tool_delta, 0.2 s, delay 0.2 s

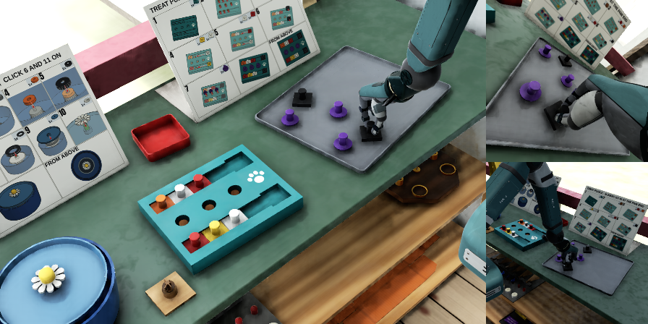R 204 933 1084, -4 100 -2, -45 0 89, 6, tips 16 30 124, 16 59 126, 6 44 68. Camera 1785, -6 68 73, 100 9 0

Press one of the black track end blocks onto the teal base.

R501500500499483475494t500506499i501495499m500500500
